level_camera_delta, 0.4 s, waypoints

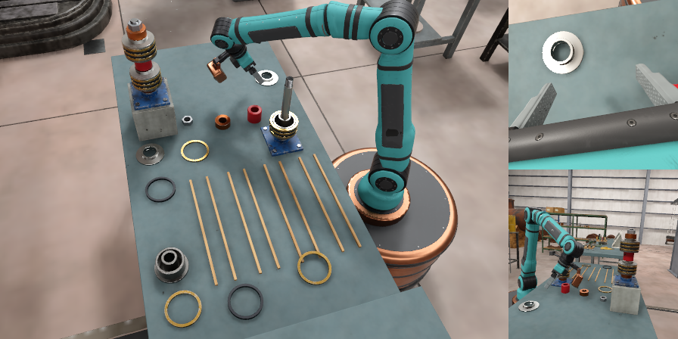R 39 995 1263, 49 85 21, 39 0 -92, 110. Camera 1111, 3 79 62, 100 -4 0

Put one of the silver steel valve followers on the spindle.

R541551581499525505500
